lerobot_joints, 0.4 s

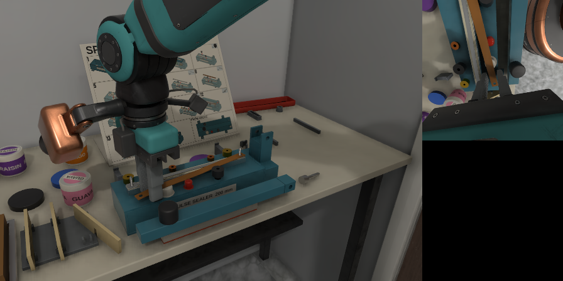R joints -34 -3 124 0 59 -79, 487 287 70, 1 0 -100, -92 -39 0, 21. Camera 33 313 379, 86 -24 -45, -27 -96 0
{"j1.pos": -34.0, "j2.pos": -2.8, "j3.pos": 123.6, "j4.pos": -0.2, "j5.pos": 58.8, "j6.pos": -78.6, "grip.pos": 19}

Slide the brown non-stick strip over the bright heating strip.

{"j1.pos": -33.9, "j2.pos": -2.9, "j3.pos": 123.6, "j4.pos": -0.1, "j5.pos": 59.0, "j6.pos": -78.7, "grip.pos": 0}
